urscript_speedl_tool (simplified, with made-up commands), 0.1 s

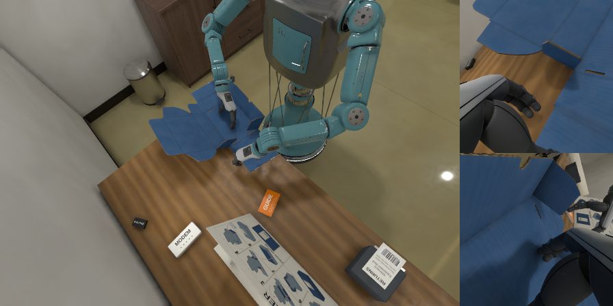R -153 946 691, -34 91 -24, 54 -2 -84, 96, tips 15 -12 123, 21 108 123, 4 106 125. L -51 918 448, 8 99 12, 99 -10 11, 62, tips 15 -8 124, 21 -86 125, 4 -85 126. Base. Camera 960, -12 88 46, 99 14 0

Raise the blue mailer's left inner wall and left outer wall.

right: speedl(in_tool([0.000, 0.000, 0.000, 0.00, 0.00, 0.00]), a=5)
right: rq_move(20)
right: set_thumb([0.000, 0.000, 0.000])
right: set_index([0.000, 0.000, 0.000])
right: set_middle([0.000, 0.000, 0.000])
left: speedl(in_tool([0.013, -0.023, 0.053, -0.19, -0.24, -0.28]), a=5)
left: rq_move(89)
left: set_thumb([0.000, 0.000, 0.000])
left: set_index([0.000, 0.000, 0.000])
left: set_middle([0.000, 0.000, 0.000])
set_base([0.000, 0.000, 0.00])
